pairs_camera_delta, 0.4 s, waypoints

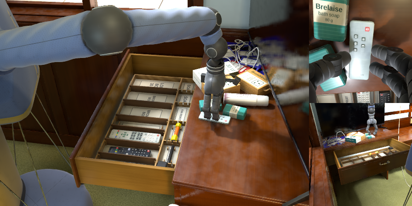R 220 28 1478, 8 79 61, -36 59 -72, 30, tips 0 -27 177, 15 26 179, -15 26 178. Base. Camera 1823, -7 -79 -61

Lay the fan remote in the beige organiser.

position x=+0 y=+9 z=+8 rotation rx=+0.0 ry=-0.4 rz=-0.3 grip=-1 thumb thumb_x=+0 thumb_y=+0 thumb_z=+0 index index_x=+0 index_y=+0 index_z=+0 middle middle_x=+0 middle_y=+0 middle_z=+0 | base forward=+0 left=+0 turn_left=+0.0
